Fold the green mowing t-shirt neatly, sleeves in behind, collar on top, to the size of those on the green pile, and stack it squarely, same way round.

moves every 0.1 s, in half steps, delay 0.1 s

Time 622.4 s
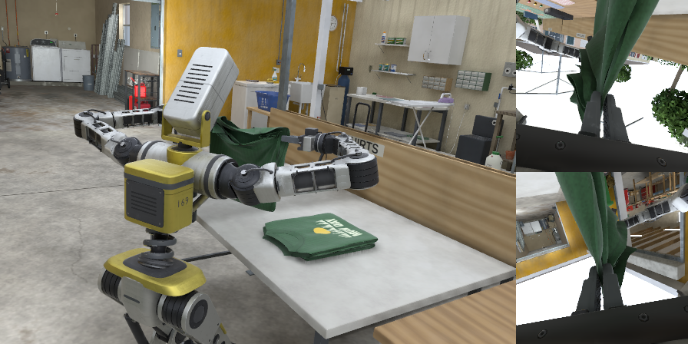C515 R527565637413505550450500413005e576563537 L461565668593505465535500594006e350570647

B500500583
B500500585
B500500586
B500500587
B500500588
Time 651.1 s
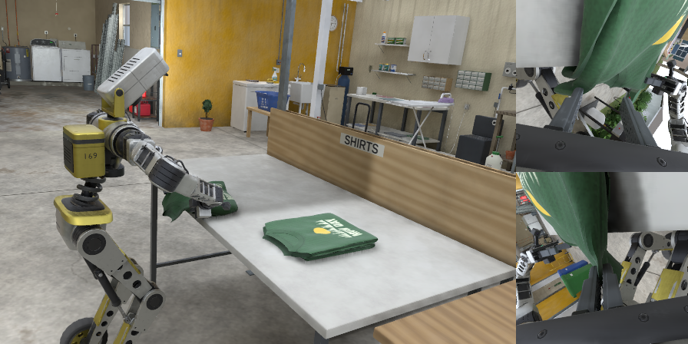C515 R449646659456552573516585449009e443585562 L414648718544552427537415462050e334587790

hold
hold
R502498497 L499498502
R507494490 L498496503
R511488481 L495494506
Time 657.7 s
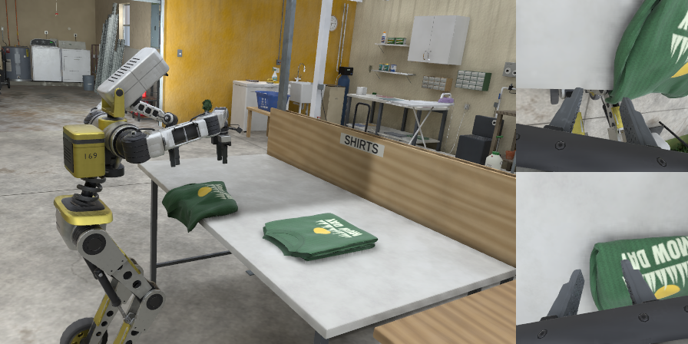C515 R469621748510599504547499411051e459566674 L415631752521591465547459422050e335564788

R493526507507508487500
R493528507507508487500
R494530505507508487500e499498502
R496532505505508486500
R499532504505510486500
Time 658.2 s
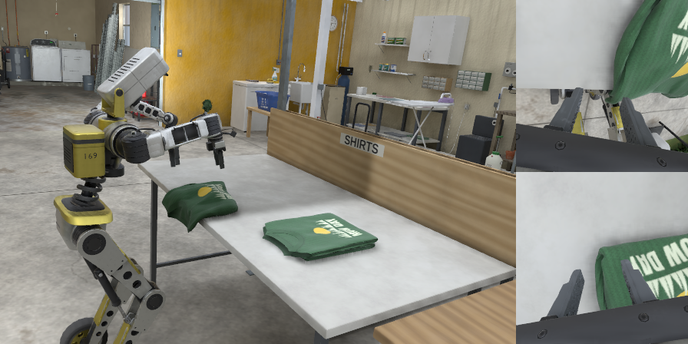C515 R467628750521597509539500408051e459567674 L415631752521591465547459422050e335564788

R499534504505510489500
R500536503504508491500
R502536501504504491500
R502538501
R502544501
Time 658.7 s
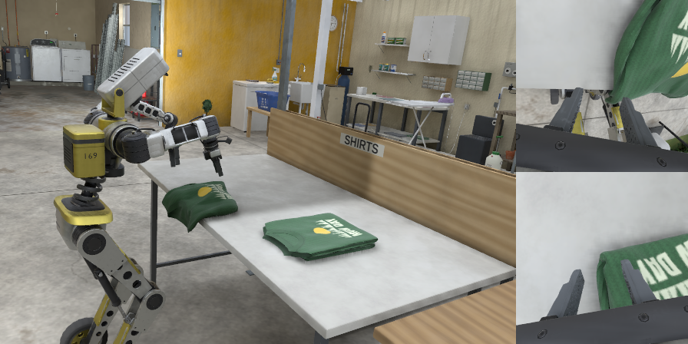C515 R467637751532594511532500405051e458569675 L415631752521591465547459422050e335564788

R503544500
R504542501
R504536501
R503530502
R502520501
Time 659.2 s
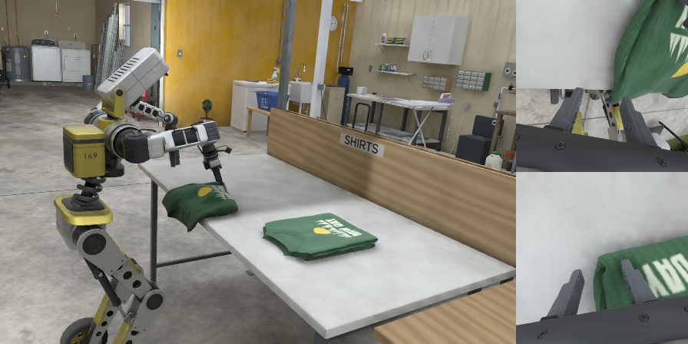C515 R468648751532594511532500405051e458575677 L415631752521591465547459422050e335564788

R502512501
R502506501500502500500
hold
hold
hold
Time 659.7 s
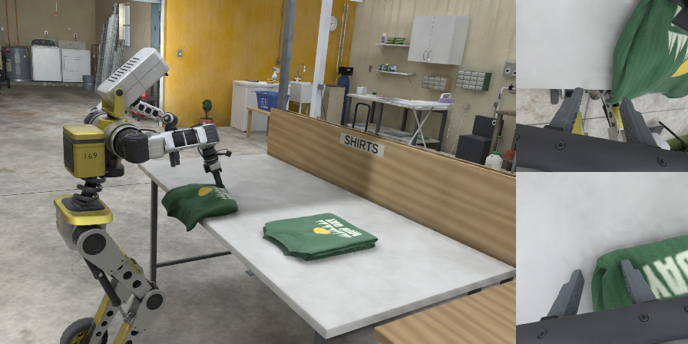C515 R468651751532594511532500405051e458577677 L415631752521591465547459422050e335564788

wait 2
R501504498
R502510497500500500491
hold
R502504497
hold
R501500498500500500492
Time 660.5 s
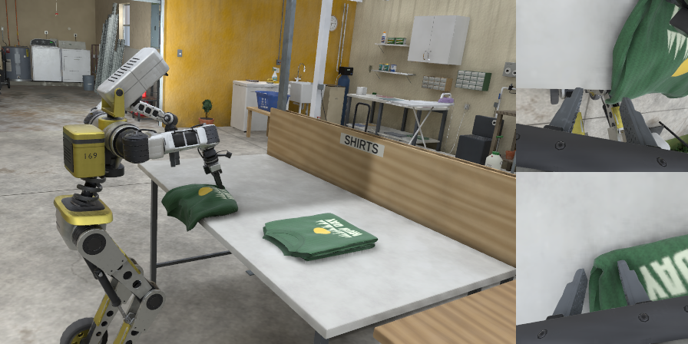C515 R468653751532594511532500405042e458578677 L415631752521591465547459422050e335564788

hold
hold
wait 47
R500500500500500500492
hold
hold
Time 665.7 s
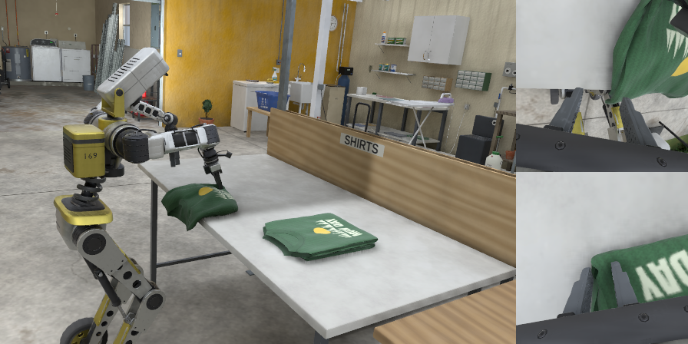C515 R468653751532594511532500405026e458578677 L415631752521591465547459422050e335564788

hold
hold
hold
hold
hold
hold
hold
hold
hold
hold
hold
hold
hold
hold
hold
hold
hold
hold
hold
hold
hold
hold
hold
hold
hold
hold
hold
hold
hold
hold
hold
hold
hold
hold
hold
hold
hold
hold
hold
hold
hold
hold
hold
hold
hold
hold
hold
R500500500500500500493
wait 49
R499502502502500501490
R499502502502500501490
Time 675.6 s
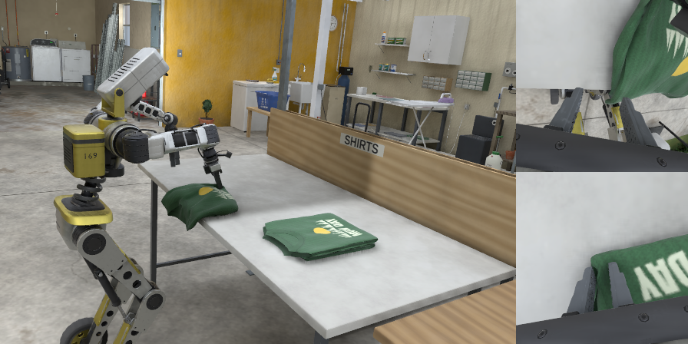C515 R468653750532594510532500405019e458578677 L415631752521591465547459422050e335564788

R500500500500500500491
R500500500500500500495
hold
hold
hold
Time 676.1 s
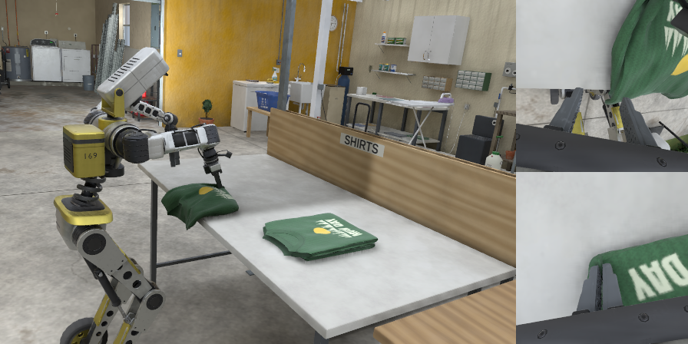C515 R468652751532594511532500405004e459578677 L415631752521591465547459422050e335564788

hold
R502502501500500500490
hold
R500502500
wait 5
R503496502
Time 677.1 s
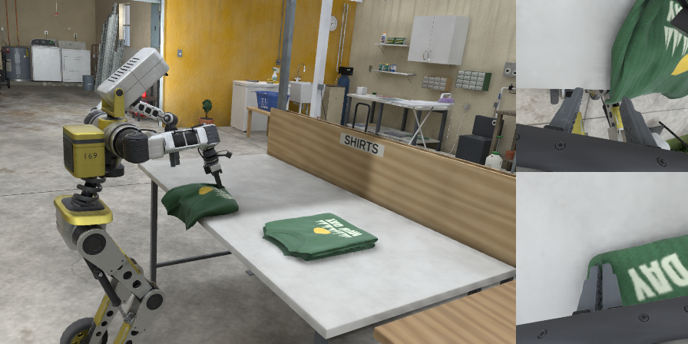C515 R468653751532594511532500405004e459578677 L415631752521591465547459422050e335564788

R505488504
R508482506
R510482507
R508480506
R508480506
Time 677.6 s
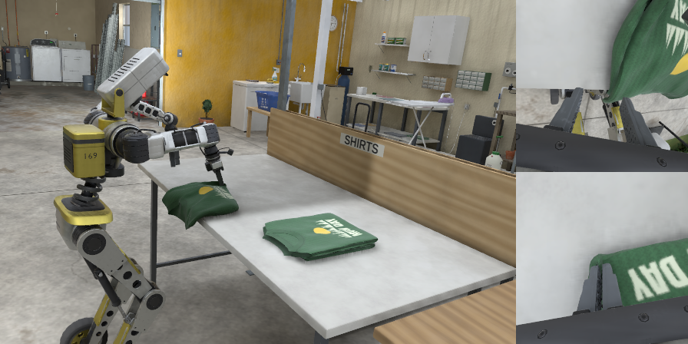C515 R470649752532594511532500405004e458577677 L415631752521591465547459422050e335564788

R509480504
R506484505
hold
R502498501
hold
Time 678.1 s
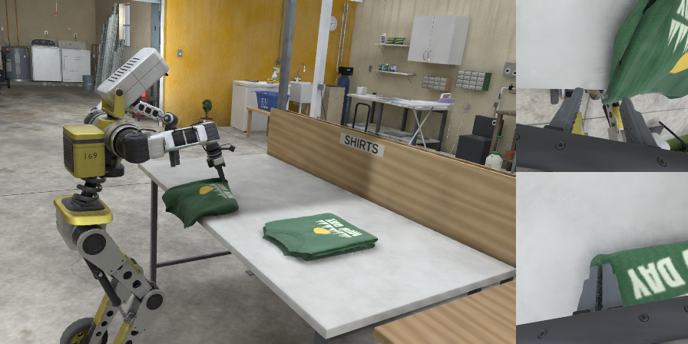C515 R471645753532594511532500405004e458575677 L415631752521591465547459422050e335564788

hold
B502500500
B512500500
B527500500
L503502502500500500500 B543500500
B551500499
B552500499
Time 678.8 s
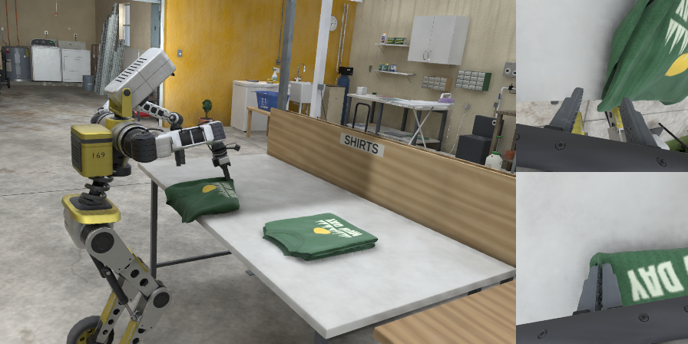C515 R479645758532594511532500405004e466575683 L423631758521591465547459422050e343564793

B544500500
L498500499 B530500500
B512500500
hold
hold
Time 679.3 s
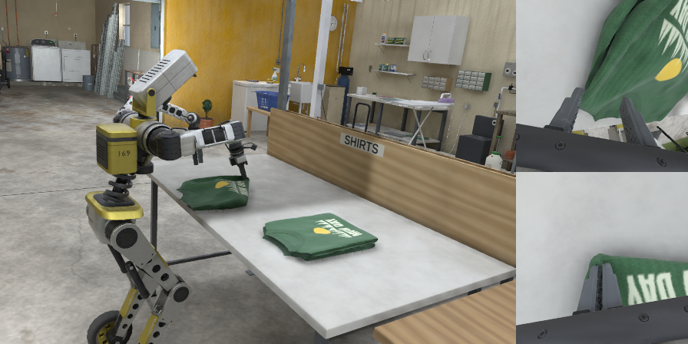C515 R496646770532594511531500405004e482575694 L439631770521591464547459422050e359564805

B501500500
hold
hold
hold
hold
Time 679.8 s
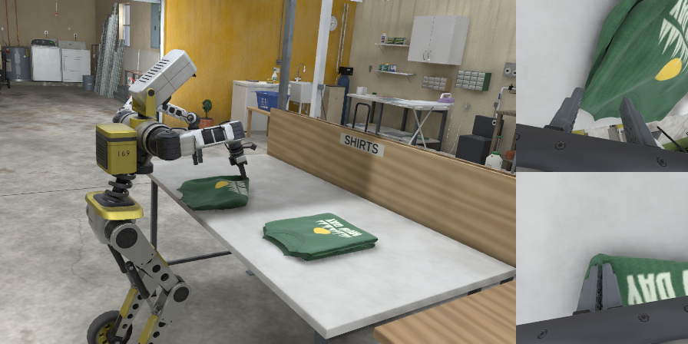C515 R496645770532594511531500405004e482575694 L439631769521591465547459422050e359564805

hold
L501500498503502500500
L500502497506504499500
L499506494510506497500
L499508492513508495503
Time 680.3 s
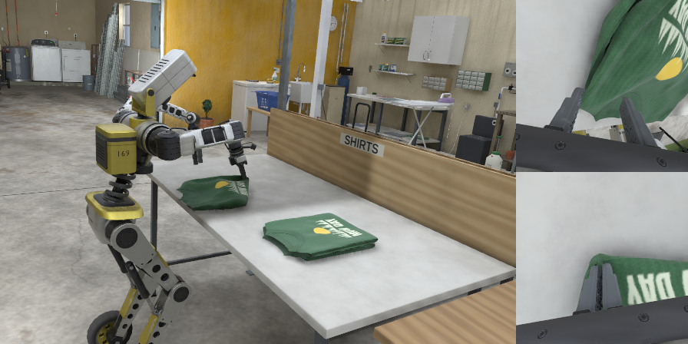C515 R496645770532594511531500405004e482575694 L439631769521592466545460420050e359564805

L500514490516508494500
L501520491518508496500
L500524493518510496500e514502500
L500526493516510494503e516512502
L502530494516510494500e518512503
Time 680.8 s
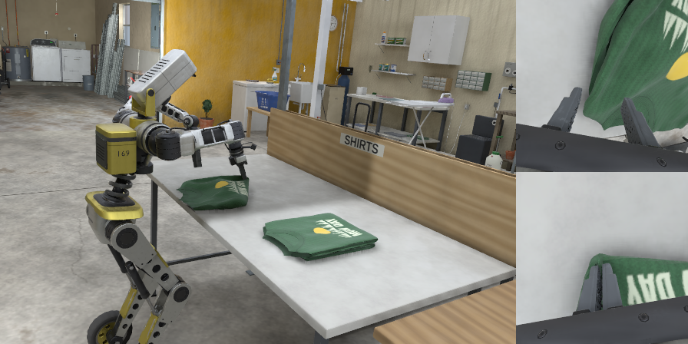C515 R496645770532594511531500405004e482575694 L439635767523595478537471412053e362562805

L503532495516508494500
L505534493515508496500
L505536493512508497500e523514502
L505544493507504497500e521530505
L505550493e521534505
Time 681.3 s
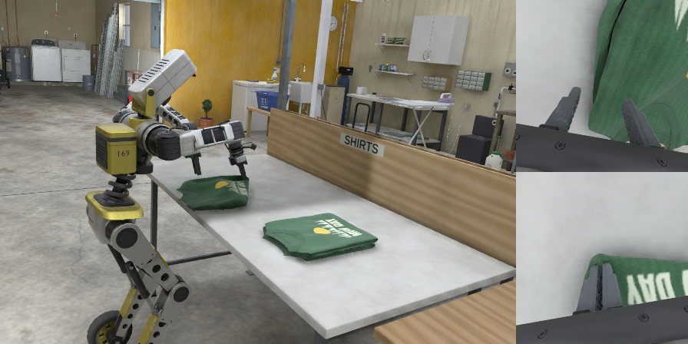C515 R496645770532594511531500405004e482575694 L440644765525596490529482406056e368565805

L503544495
L502532497
L500516500
hold
hold
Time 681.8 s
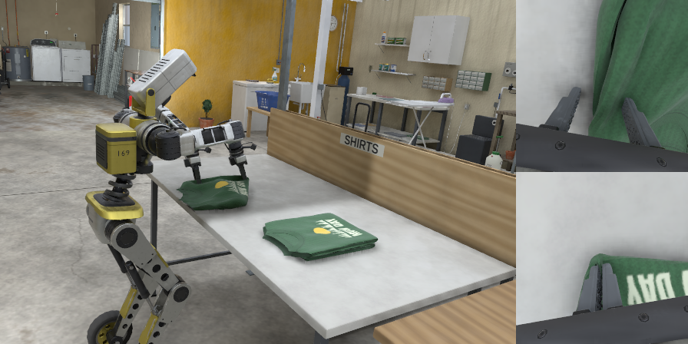C515 R496645770532594511531500405004e482575694 L441654764526596490529483406056e372571806

hold
L501500498500500500496
L502500497500500500490
L502502494
L502502494502500501494
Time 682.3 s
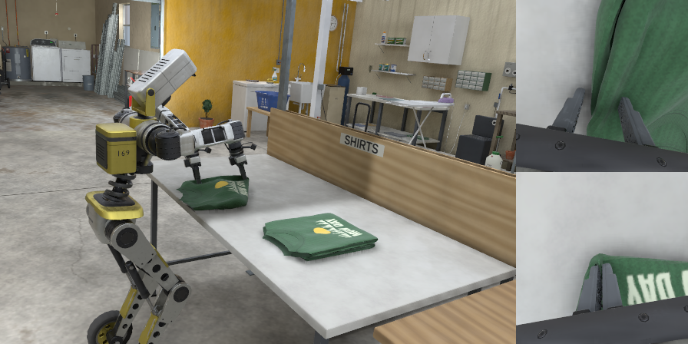C515 R496645770532594511531500405004e482575694 L441654764526596490529483406047e372571806

L502502494
L502502494500500500494
L502502494
L502502494500500500494
L501502491
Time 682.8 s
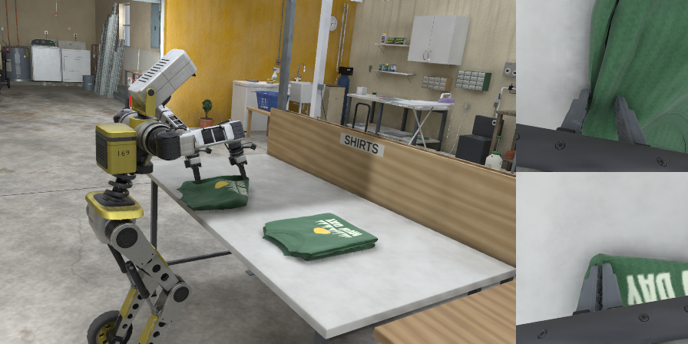C515 R496645770532594511531500405004e482575694 L441654762526596491529483406029e374571806

L500502493500500500493
L502502494
L502502494500500500494
L503502492
L503504492500500500495
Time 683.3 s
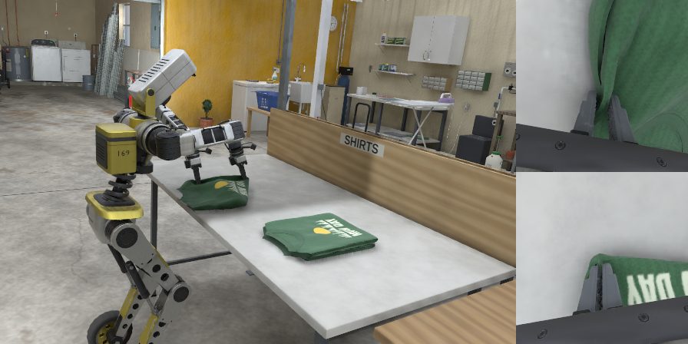C515 R496645770532594511531500405004e482575694 L442654761526596491529483406017e375571806

L502502494
L502502494
hold
L500502497500502500497
L500502500500500500508
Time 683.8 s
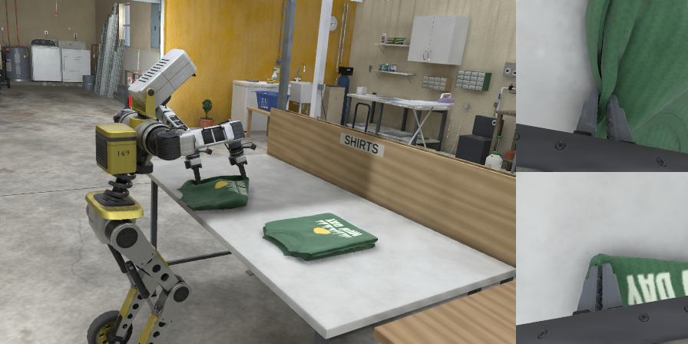C515 R496645770532594511531500405004e482575694 L442654759526596491529483406010e377571805

L500502500500500500495
L500502500500500500495
hold
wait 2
L500502500500500500490
hold
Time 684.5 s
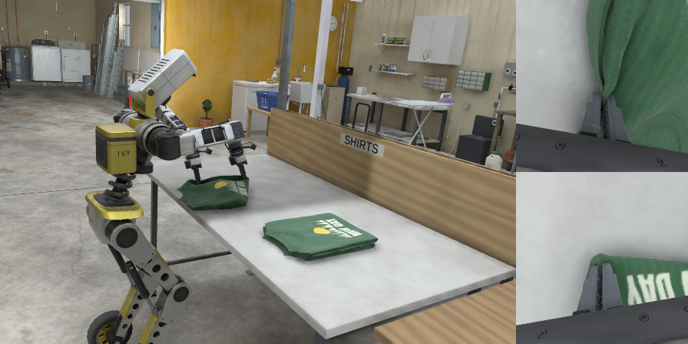C515 R496645770532594511531500405004e482575694 L442654759526596491529483406006e377571805

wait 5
R500498500 L500498500
R500488500e500488500 L500490500e501484498
R500474500e500474500 L500476500e503470500
R500460500e500460500 L501460498e503458500
R500450500e500454500 L500450500e500454500
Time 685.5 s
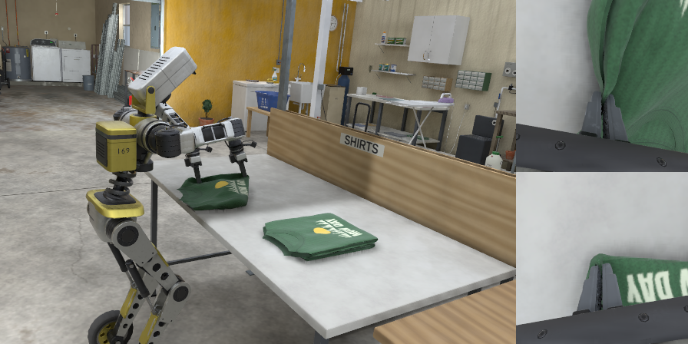C515 R496641770532594511531500405004e482572694 L442650759526596491529483406005e377568805

R500446500e500450500 L500446500e497450500
R500448500e500450500 L500448500e497450500
R500452500e500452500 L500450500e498452499
R500456500e500456500 L500454500e498456499
R500460500e500462500 L500462500e500462500
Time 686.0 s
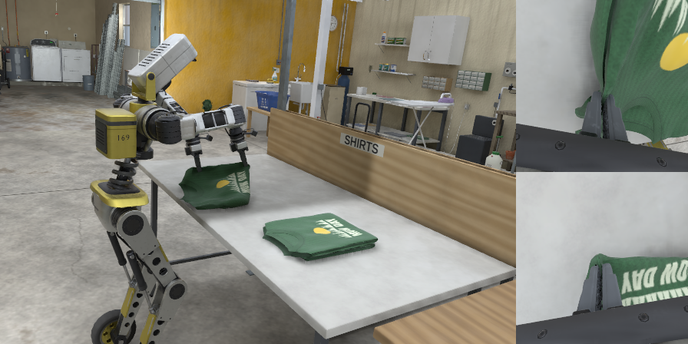C515 R496628770532594511531500405004e482559694 L442636759526596491529483406005e376555805

R500464500e500464500 L500466500e500464500
R500466500e500464500 L502464501e500464500
R500464500e500464500 L502462501e500464500
R500464500e500464500 L500464500e500464500
R500466500e500466500 L498468499e500466500
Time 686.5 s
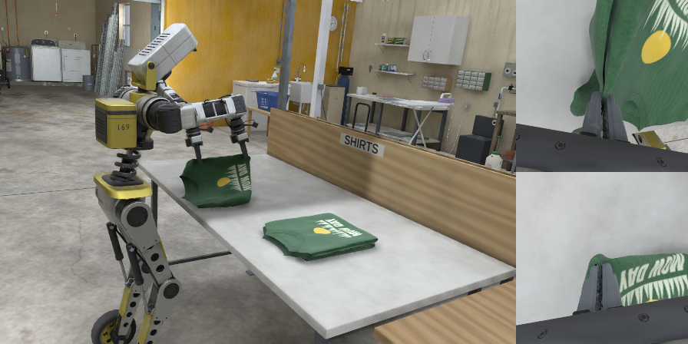C515 R496618770532594511531500405004e482549694 L442627759526596491529483406005e376545805

R500466500e500466500 L500468500e500466500
R500468500e500468500 L500468500e500468500
R500476500e499472502 L500476500e504470501
Re500484500
L500498500
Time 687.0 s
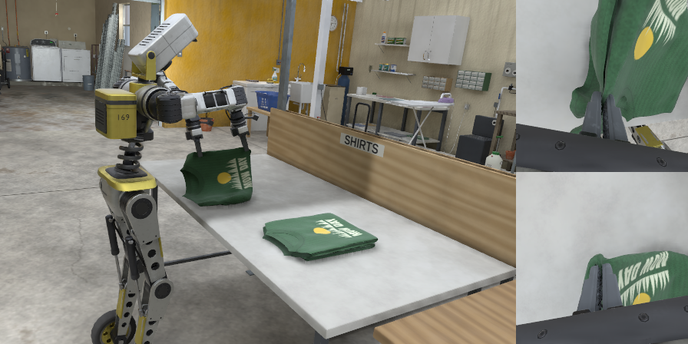C515 R495610770532594511531500405004e482541694 L442619759526596491529483406005e377536805

hold
hold
hold
hold
R503496500 L501496498
R504492498 L504490498
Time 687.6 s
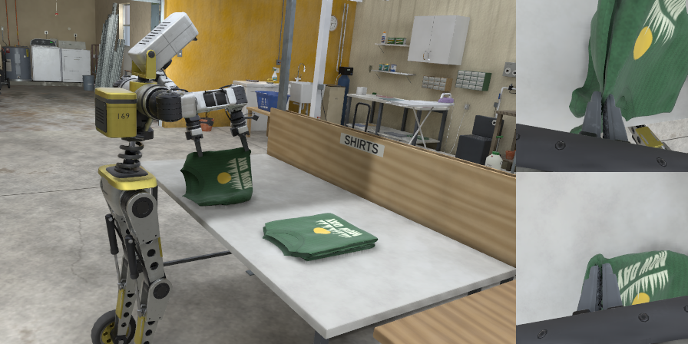C515 R495610770532594511531500405004e482540694 L442619759526596491529483406005e377536805

R507484497 L506482495498500499500
R508478499501498498500 L509474491500498497500
R511470498501498496500 L513464489498498496500
R512464497 L515458486498498496500
R515458496501498496500 L517452483498496496500
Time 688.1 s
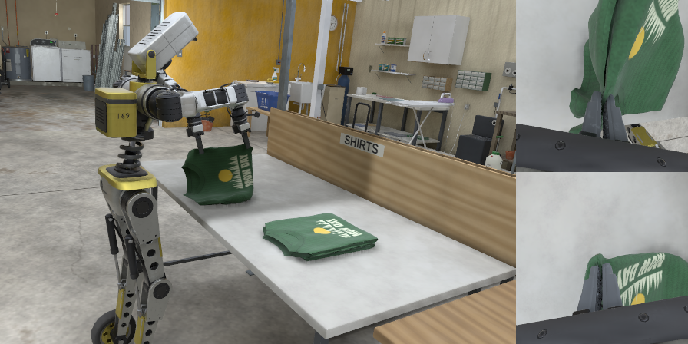C515 R497606769533594512532500405004e483538693 L444614757528596490529482406005e377534805

R517456497 L520448482498496496500
R518452496501498496500 L520442482498498496500e506468492
R518450496501498496500 L520440482498496496500
R518446496502496494500 L518440481496496495500
R517446497 L518440481496496495500
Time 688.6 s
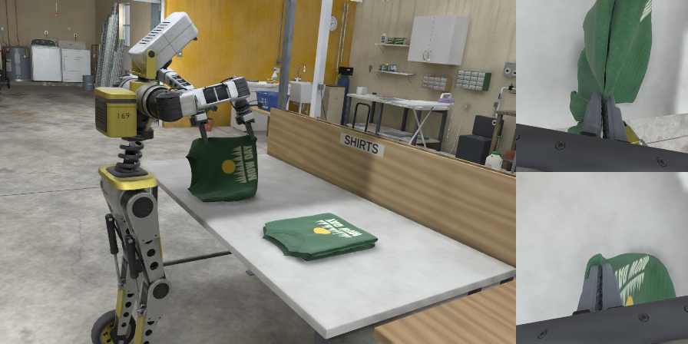C515 R502594768536592513534500406004e484531690 L449600753532594490532479408005e379527803

R515446496502498497500 L519438484496496495500
R515448496502498494500 L519438484496496495500
R515446496502496494500 L518438486498496496500
R514444498502496494500 L516440484498496496500e502468487
R514446498 L515440486496496495500
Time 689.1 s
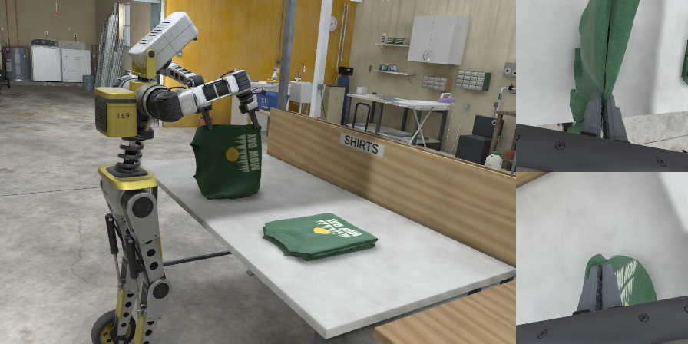C515 R506580767540590516537500407004e484525687 L454583749536593488534475409005e379521801

R512446497501498496500 L514438488497496493500
R510446497501498496500 L513438489499496494500
R510444497502498494500 L513440489498496496500
R510444497503498495500 L513440489498496496500
R511444498503498495500 L511440491499496494500
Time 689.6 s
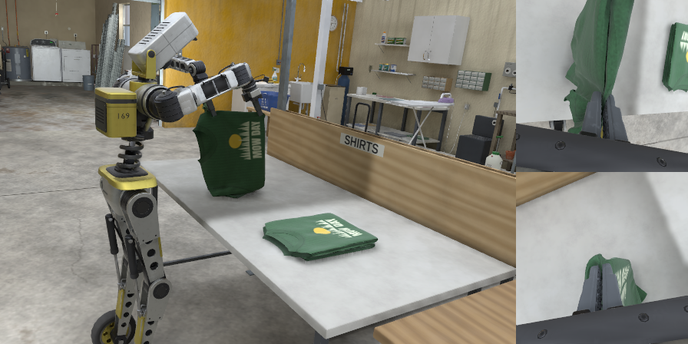C515 R509565767543588518539500408004e483519685 L458567745540591488536472411005e379514797

R511444498501496496500 L511440491
R510444497501496496500 L511440491500496497500
R508444499501498496500 L511440491499496494500e500470483
R508444499503498495500 L511438491499496494500
R506442499503498495500 L509440491499496494500
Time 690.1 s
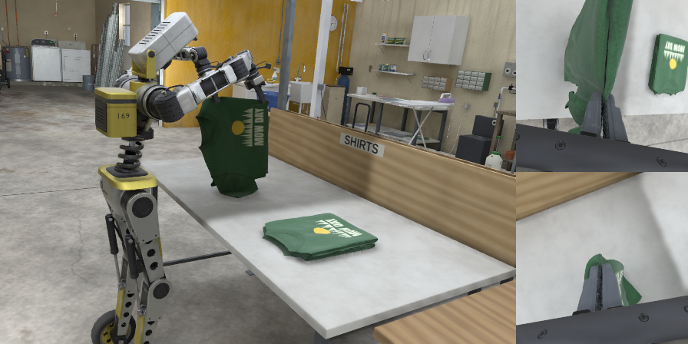C515 R512550766546586520541500409004e481513684 L461551743544589489538470413005e380507794

R507442497502498497500 L507440493500496497500
R508444499501498496500 L509440494500496497500
R508442499502496494500 L510440493499496494500
R507442497 L509440494499496494500
R506442499502498497500 L507440493499496494500
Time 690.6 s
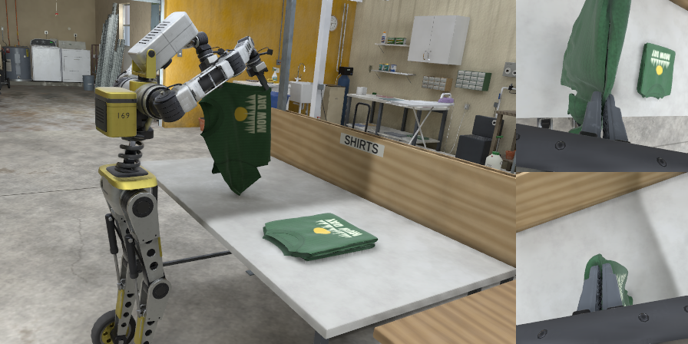C515 R514535766549584523543500410004e477508684 L463535741548587490540468414005e381502790

R504446501502498494500 L506444495
R506448499502498494500 L505446496500496497500
R504452498501498496500 L504450498500496497500
R503456500502498497500 L502456497501496496500
R502462501502498497500 L502466497
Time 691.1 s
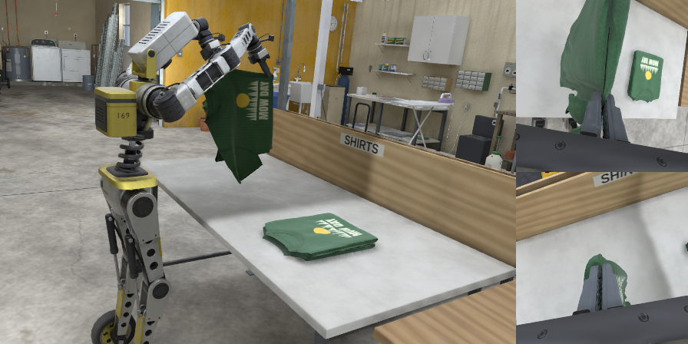C515 R515521765551582525544500410004e471504687 L465521740551586492542467416005e382497785

R503470500 L501472498500498497500
R500482500 L503478500
R500488500500500497500 L500486500
L500494500
hold
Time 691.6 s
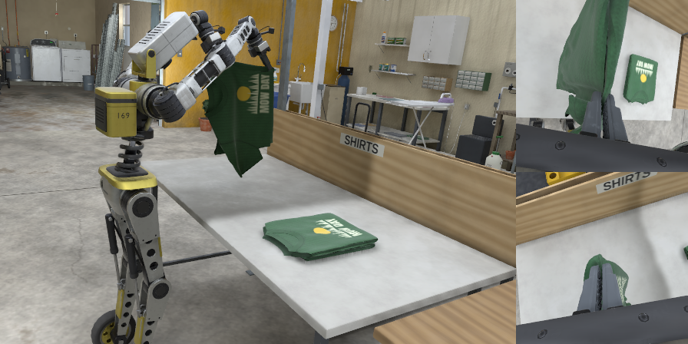C515 R515514765552581526545500411004e467503690 L465514739553585492543466416005e382495783

hold
hold
hold
hold
hold
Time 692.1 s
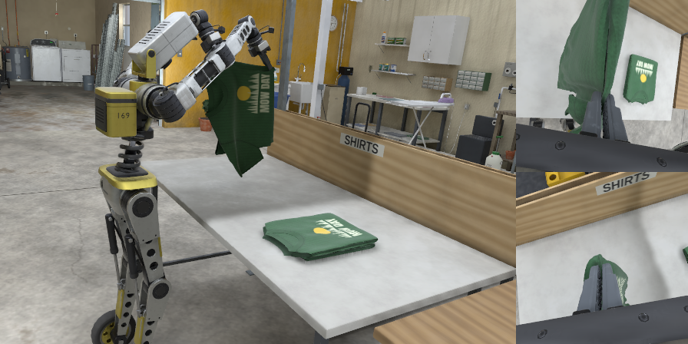C515 R515514765553581526545500411004e467503690 L465514739553585492543466416005e382495783

hold
R500500500500498500500
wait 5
E500495
E500477
E500450
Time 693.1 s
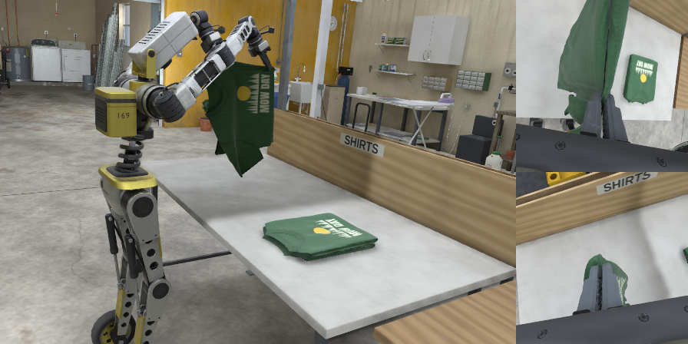C515 R515514765552581527546500411004e467503690 L465514739553585492543466416005e382495783

E500430
E500429
E500450
hold
hold
